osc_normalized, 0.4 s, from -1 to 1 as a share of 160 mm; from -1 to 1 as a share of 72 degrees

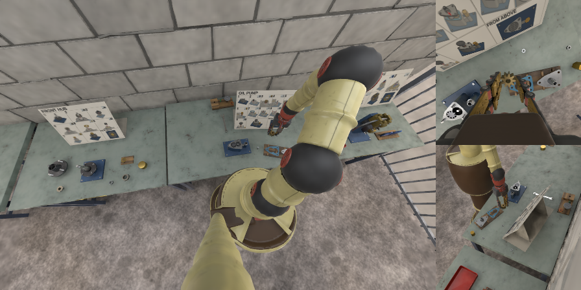R 440 -251 141, 0 -2 -100, -47 -88 1, 36. Base. Camera 35 180 1027, 37 -5 -93, -12 -99 0

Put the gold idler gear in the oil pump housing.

[-0.089, 0.668, 0.050, 0.003, 0.000, 0.162, 0.61, 0.000, 0.000, 0.000]
